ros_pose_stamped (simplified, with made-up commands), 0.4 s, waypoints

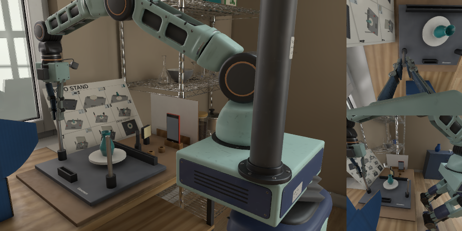R 679 135 942, 1 1 -100, -96 -27 -1, 13. Base. Camera -255 569 1189, 64 -72 -26, -75 -66 -1
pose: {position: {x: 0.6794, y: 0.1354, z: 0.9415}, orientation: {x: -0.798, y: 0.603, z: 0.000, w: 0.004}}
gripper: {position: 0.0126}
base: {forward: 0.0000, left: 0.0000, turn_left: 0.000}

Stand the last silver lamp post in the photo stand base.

pose: {position: {x: 0.6793, y: 0.1353, z: 0.9305}, orientation: {x: -0.798, y: 0.603, z: 0.000, w: 0.004}}
gripper: {position: 0.0000}
